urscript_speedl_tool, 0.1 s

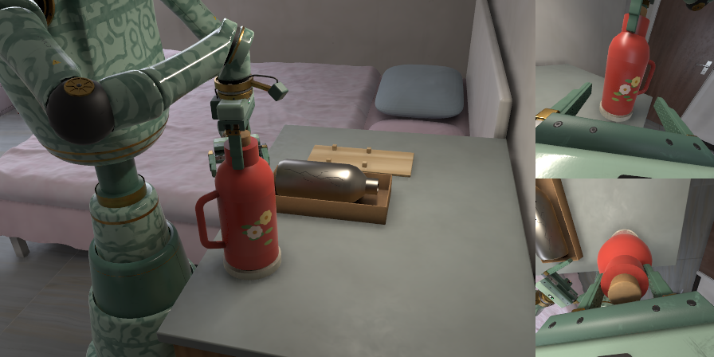R -80 464 890, 0 100 0, -14 0 -99, 64. L -100 581 1042, 13 1 -99, -99 1 -13, 110. Base. Camera 729, -3 51 86, 100 7 0

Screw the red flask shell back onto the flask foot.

speedl(in_tool([-0.001, -0.004, 0.011, -0.02, 0.00, 1.33]), a=5) # right
rq_move(129) # right
speedl(in_tool([0.000, 0.000, 0.000, 0.00, 0.00, 0.00]), a=5) # left
rq_move(1) # left
set_base([0.000, 0.000, 0.00])
